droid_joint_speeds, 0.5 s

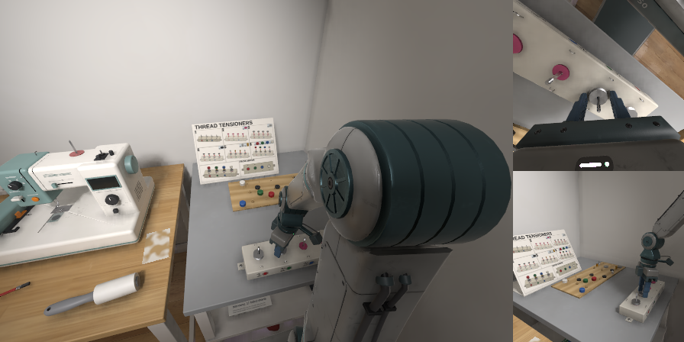R joints 21 1 9 141 6 35 -56, 361 -47 59, 7 6 -100, -63 78 0, 42. Torso joints 444. Base. Camera 9 128 633, 79 -20 -57, -25 -97 0

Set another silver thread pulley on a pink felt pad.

[0.03, -0.18, -0.05, -0.23, -0.01, 0.40, 0.04, 0.62, 0.000, 0.000, 0.000, 0.000]
